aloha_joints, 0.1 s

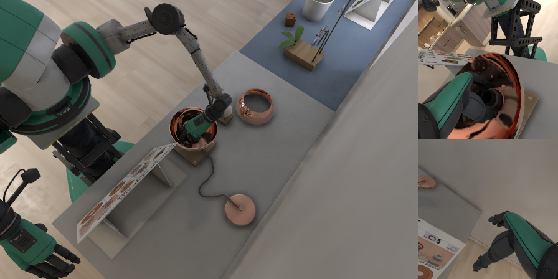R joints 118 66 -77 109 -97 89 -138, 500 -263 375, 1 0 -100, 100 0 1, 96, tips 15 -12 123, 21 106 124, 4 106 125, -13 107 122, -28 104 102. L joints -46 136 20 84 -15 71 57, 459 293 103, 1 -1 -100, 45 89 0, 44, tips 16 -17 124, 24 -77 126, 6 -77 125, -10 -43 56, -22 -42 51. Torso joints 241. Base. Camera 790 -114 1100, -24 39 -89, 78 63 6
[-0.797, 2.371, 0.352, 1.468, -0.268, 1.239, 1.002, 0.46, 0.016, -0.017, 0.124, 0.024, -0.077, 0.126, 0.006, -0.077, 0.125, -0.010, -0.043, 0.056, -0.022, -0.042, 0.051, 2.054, 1.155, -1.350, 1.897, -1.696, 1.557, -2.409, 1.00, 0.015, -0.012, 0.123, 0.021, 0.106, 0.124, 0.004, 0.106, 0.125, -0.013, 0.107, 0.122, -0.028, 0.104, 0.102, 0.241, 0.000, 0.000, 0.000]

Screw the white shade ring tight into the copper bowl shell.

[-0.927, 2.464, 0.497, 1.344, -0.442, 1.487, 0.711, 0.31, 0.016, -0.039, 0.119, 0.023, -0.067, 0.124, 0.006, -0.068, 0.122, -0.010, -0.043, 0.056, -0.021, -0.042, 0.051, 2.055, 1.156, -1.349, 1.897, -1.695, 1.557, -2.411, 1.00, 0.015, -0.012, 0.123, 0.021, 0.106, 0.124, 0.004, 0.106, 0.125, -0.013, 0.107, 0.122, -0.028, 0.104, 0.102, 0.241, 0.000, 0.000, 0.000]
